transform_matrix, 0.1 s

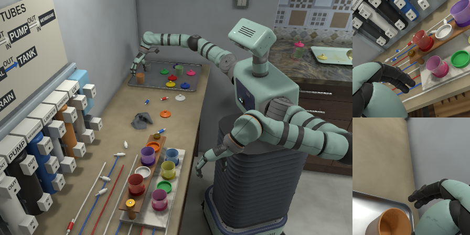R 525 -597 937, 0 1 -100, 86 50 0, 75, tips 12 -5 105, 20 83 106, 5 83 105. L 439 398 1063, 0 0 -100, -100 4 0, 64, tips 13 -1 105, 20 -77 105, 5 -78 105. Base. Camera 709 972 1727, -21 -78 -59, -97 26 0
right matrix: -0.502 0.865 -0.004 0.525 0.865 0.502 0.006 -0.597 0.007 -0.001 -1.000 0.937; gripper: 0.075; thumb: 0.012 -0.005 0.105; index: 0.020 0.083 0.106; middle: 0.005 0.083 0.105
left matrix: -0.043 -0.999 0.002 0.439 -0.999 0.043 -0.002 0.398 0.002 -0.002 -1.000 1.063; gripper: 0.064; thumb: 0.013 -0.001 0.105; index: 0.020 -0.077 0.105; middle: 0.005 -0.078 0.105
base: 0.000 0.000 0.000

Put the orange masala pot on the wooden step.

right matrix: -0.499 0.867 0.003 0.525 0.867 0.499 0.000 -0.599 -0.001 0.002 -1.000 0.934; thumb: 0.012 -0.004 0.105; index: 0.020 0.082 0.106
left matrix: -0.042 -0.999 0.002 0.438 -0.999 0.042 -0.003 0.399 0.003 -0.002 -1.000 1.063
